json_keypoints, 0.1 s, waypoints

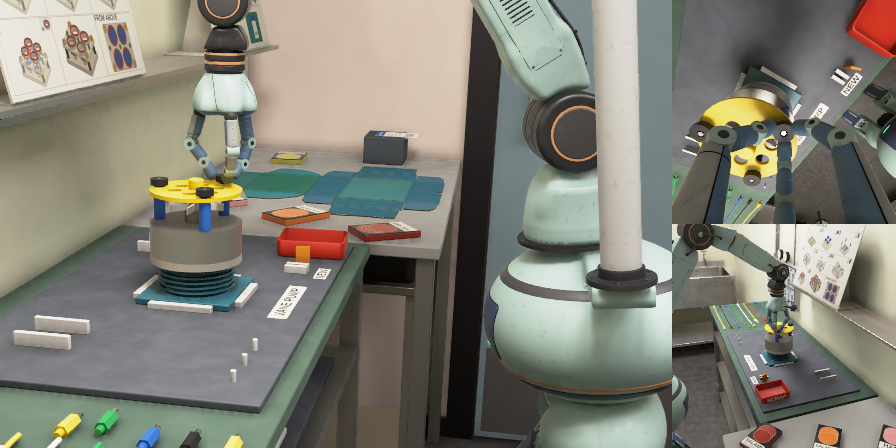R 479 93 190, 0 0 -100, -100 -1 0, 20, tips 0 -19 145, 15 9 146, -14 9 146. Base. Camera 67 1431 465, 17 -95 -24, -98 -18 3
{"arm": {"points": [478.8, 93.1, 310.0, 498.4, 93.2, 190.0, 458.9, 93.0, 190.0], "thumb": [0.0, -18.6, 145.3], "index": [15.4, 9.5, 145.8], "middle": [-14.1, 8.8, 145.9]}, "base": [0.0, 0.0, 0.000]}

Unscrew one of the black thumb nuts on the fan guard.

{"arm": {"points": [479.2, 92.9, 310.1, 491.5, 93.0, 190.1, 466.7, 93.0, 190.1], "thumb": [0.0, -5.7, 139.7], "index": [-1.7, -3.2, 134.8], "middle": [4.8, -0.9, 135.1]}, "base": [-0.5, -0.5, 0.000]}
